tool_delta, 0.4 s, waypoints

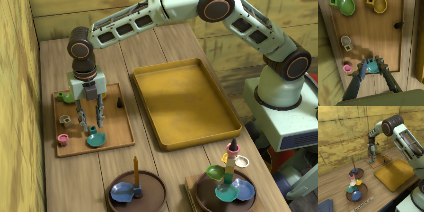R -204 893 930, -1 100 -1, 92 1 39, 33. Base. Camera 1746, 0 66 75, 100 0 0

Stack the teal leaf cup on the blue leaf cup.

R500499510500500501500 B500500500
